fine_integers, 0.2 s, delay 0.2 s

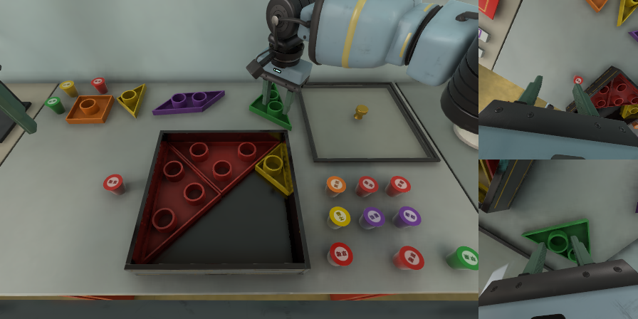R 655 -92 32, 0 0 -100, 59 81 1, 49. L 429 342 178, 0 0 -100, 42 -91 0, 60. Base. Head 0 55. Camera 211 0 419, 58 0 -82, 0 -100 0
65482,-9238,3236,9779,29830,73,4858,42940,34153,17816,30664,6744,42,6005,0,0,0,16,9576

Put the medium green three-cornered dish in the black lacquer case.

65459,-9219,3129,9784,29823,72,3358,42925,34156,17824,30664,6742,45,6005,-15,1,1,-5,9563
